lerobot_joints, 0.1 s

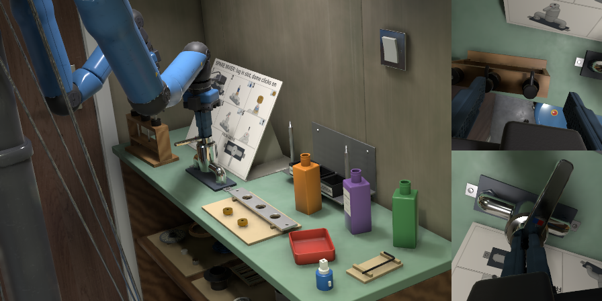R joints -39 24 76 0 -99 -167, 470 98 145, 0 0 -100, -43 90 0, 7. L joints 18 1 123 0 -110 -23, 443 334 238, 24 8 -97, -7 -99 -10, 94. Torso joints 785. Base. Camera -453 -1584 801, 47 81 -35, 84 -54 -10
{"right_j1.pos": -38.7, "right_j2.pos": 24.0, "right_j3.pos": 75.5, "right_j4.pos": 0.3, "right_j5.pos": -99.5, "right_j6.pos": -166.9, "right_grip.pos": 7, "left_j1.pos": 18.2, "left_j2.pos": 0.7, "left_j3.pos": 123.3, "left_j4.pos": 0.1, "left_j5.pos": -109.5, "left_j6.pos": -23.0, "left_grip.pos": 100, "t1.pos": 785.2, "forward.pos": 0.0, "left.pos": 0.0, "turn_left.pos": 0.0}

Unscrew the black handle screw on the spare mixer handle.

{"right_j1.pos": -38.8, "right_j2.pos": 23.9, "right_j3.pos": 75.6, "right_j4.pos": 0.2, "right_j5.pos": -99.5, "right_j6.pos": -166.8, "right_grip.pos": 18, "left_j1.pos": 18.2, "left_j2.pos": 0.7, "left_j3.pos": 123.4, "left_j4.pos": 0.1, "left_j5.pos": -109.5, "left_j6.pos": -23.0, "left_grip.pos": 100, "t1.pos": 785.2, "forward.pos": 0.1, "left.pos": 0.0, "turn_left.pos": 0.0}
